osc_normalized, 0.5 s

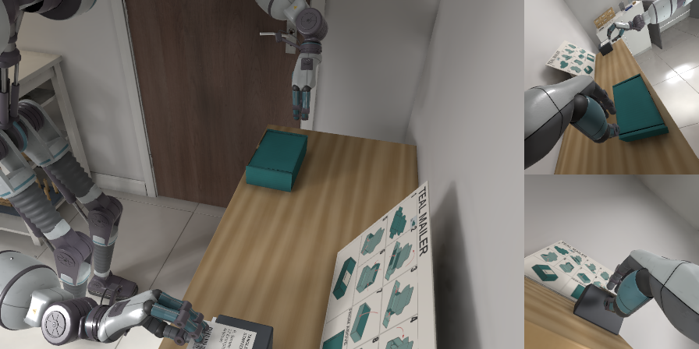R 711 -510 874, 93 0 -38, 38 0 93, 19, tips 22 38 153, 30 77 154, 6 79 154. L 764 230 960, 1 0 -100, -17 98 0, 23, tips 21 -36 153, 30 -80 154, 6 -80 154. Base. Camera 938 -922 1593, -19 77 -60, 97 25 2

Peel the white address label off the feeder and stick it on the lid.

[0.039, -0.002, -0.001, 0.000, 0.000, 0.000, 0.85, 0.003, 0.056, -0.013, 0.000, -0.033, -0.006, 0.000, -0.010, -0.002, 0.000, 0.000, 0.000, 0.000, 0.000, 0.000, 0.61, 0.000, 0.000, 0.000, 0.000, 0.000, 0.000, 0.000, 0.000, 0.000, 0.000, 0.000, 0.000]
